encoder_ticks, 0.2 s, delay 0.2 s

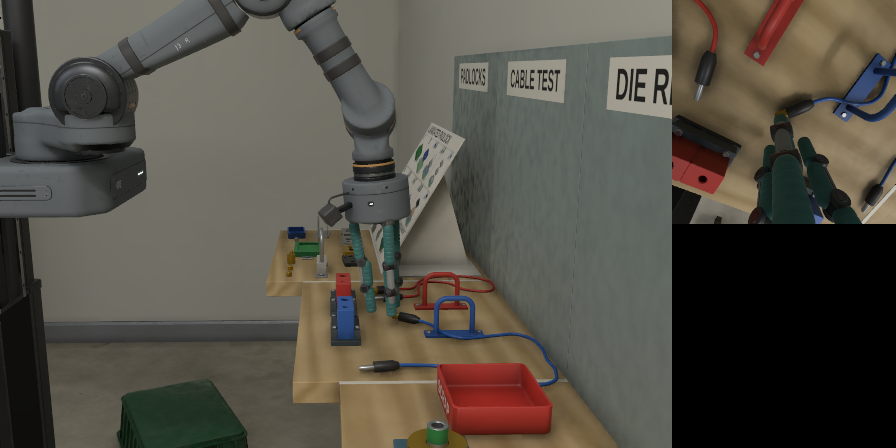R joints 49 -53 51 98 -9 30 -81, 586 -95 894, 9 0 -100, 97 -21 9, 31. Torso joints 838. Camera 514 -1176 1252, 0 98 -21, 100 0 0
2607,1449,2629,3159,1950,2391,1126,31,838

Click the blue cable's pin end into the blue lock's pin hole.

2623,1560,2627,3106,1947,2481,1246,34,838
